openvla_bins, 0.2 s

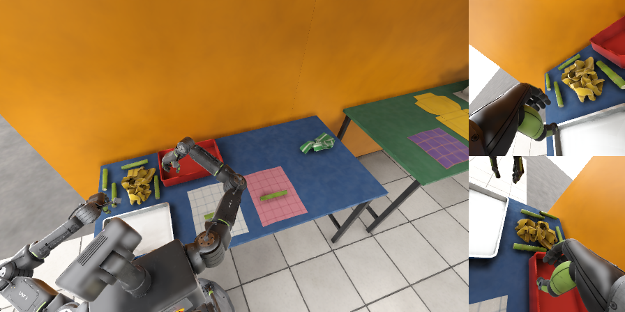R -328 76 1194, 1 67 74, -98 -15 15, 35, tips 15 23 124, 21 71 125, 4 74 125, -13 74 121, -28 76 109. L -601 240 1057, -7 54 84, 48 75 -45, 40, tips 15 -20 125, 21 -75 126, 4 -75 126, -13 -74 122, -28 -76 109. Base. Camera 1909, -2 -67 -74

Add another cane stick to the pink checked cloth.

108 138 122 128 110 109 99 128 128 127 128 129 128 128 128 128 128 128 128 128 128 128 128 128 128 128 128 128 106 128 128 128 128 128 128 128 128 128 128 128 128 128 128 128 128 128 128
